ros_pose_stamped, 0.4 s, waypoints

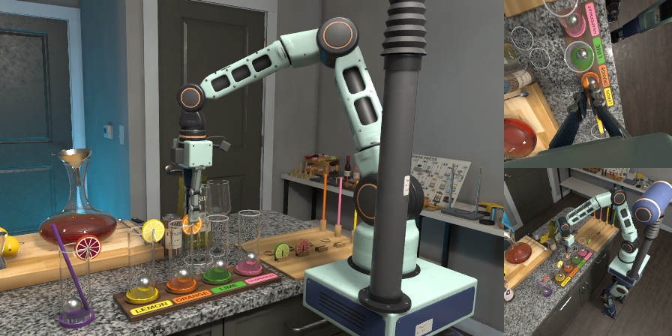R 391 274 1118, 1 1 -100, -100 1 -1, 7. Base. Camera -521 728 1397, 81 -56 -16, -57 -82 2
pose: {position: {x: 0.3909, y: 0.2741, z: 1.1175}, orientation: {x: -0.705, y: 0.710, z: 0.001, w: 0.005}}
gripper: {position: 0.0069}
base: {forward: 0.0000, left: 0.0000, turn_left: 0.000}

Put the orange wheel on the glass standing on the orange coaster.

pose: {position: {x: 0.3908, y: 0.2741, z: 1.1175}, orientation: {x: -0.705, y: 0.710, z: 0.001, w: 0.005}}
gripper: {position: 0.0220}
base: {forward: -0.0001, left: 0.0000, turn_left: 0.000}
